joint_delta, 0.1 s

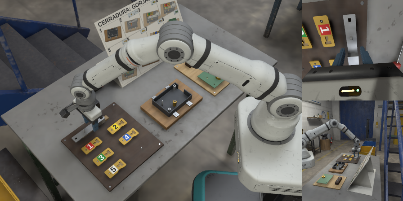R joints 1 57 76 0 47 130, 714 -9 32, 0 0 -100, 77 -64 0, 42. Torso joints 589. Base. Camera 415 720 1124, 6 -62 -78, -100 -9 0

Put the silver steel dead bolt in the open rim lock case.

R500509499500492500500 B500500500
